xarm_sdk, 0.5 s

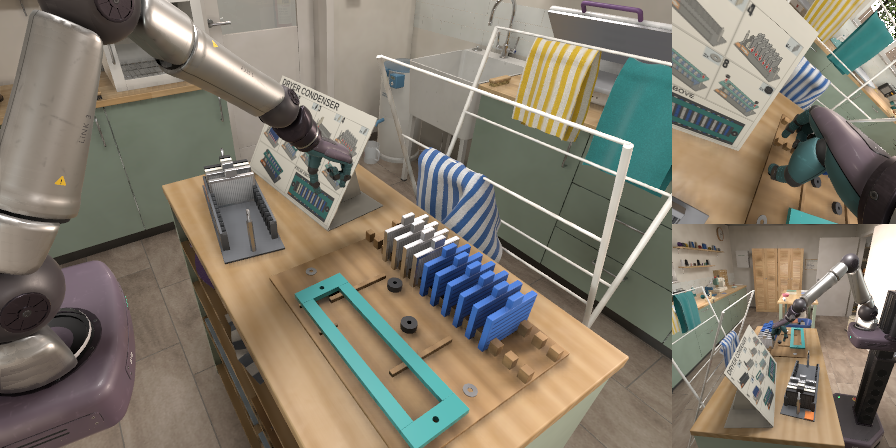R 599 247 158, 0 -1 -100, 100 4 0, 30, tips 15 16 125, 15 77 126, 6 44 74, -9 40 66, -22 39 59. Base. Camera 257 -480 639, 35 72 -59, 90 -44 0
arm.set_servo_cartesian([599.1, 247.2, 158.4, 179.9, 0.3, 92.4])
arm.set_gripper_position(261)
arm.move_thumb(15.2, 15.8, 124.5)
arm.move_index(15.0, 77.1, 125.7)
arm.move_middle(5.9, 43.5, 73.8)
arm.move_ring(-9.5, 40.0, 66.1)
arm.move_little(-21.5, 38.9, 59.0)
base.move(0.0, 0.0, 0.0)

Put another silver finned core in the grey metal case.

arm.set_servo_cartesian([705.4, 146.3, 151.2, 180.2, -0.1, 95.0])
arm.set_gripper_position(262)
arm.move_thumb(15.3, 15.7, 124.5)
arm.move_index(15.0, 76.9, 125.7)
arm.move_middle(5.7, 43.8, 73.6)
arm.move_ring(-9.5, 40.0, 66.4)
arm.move_little(-21.4, 38.9, 58.6)
base.move(-0.1, 0.1, 0.0)
